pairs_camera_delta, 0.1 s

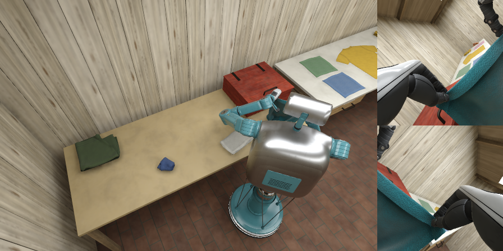R 810 -137 1590, 25 7 97, 29 -96 -1, 0, tips 13 36 126, 17 52 126, 5 52 126. L 638 -206 1656, 39 12 91, -48 87 9, 0, tips 14 -34 125, 18 -49 125, 4 -49 127. Base. Camera 2299, -4 -62 -78

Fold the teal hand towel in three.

R: position x=+4 y=-22 z=-18 rotation rx=+3.6 ry=+0.2 rz=-1.6 grip=-1 thumb thumb_x=+4 thumb_y=+26 thumb_z=-10 index index_x=+2 index_y=-16 index_z=-6 middle middle_x=+0 middle_y=-7 middle_z=-4 | L: position x=-1 y=-17 z=-21 rotation rx=+3.6 ry=+0.4 rz=-3.0 thumb thumb_x=+3 thumb_y=-24 thumb_z=-9 index index_x=+1 index_y=+12 index_z=-5 middle middle_x=+0 middle_y=+9 middle_z=-5
